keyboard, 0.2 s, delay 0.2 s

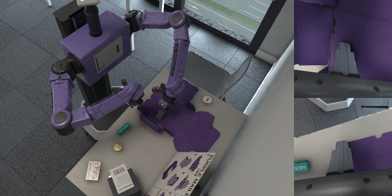R -51 1161 668, -1 97 24, 67 -17 72, 0. L 81 1214 611, -33 86 -39, 57 51 64, 0. Base. Camera 1230, 1 86 52, 100 -1 0

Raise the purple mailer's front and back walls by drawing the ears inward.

R> d8 f4 s8 k2 l2
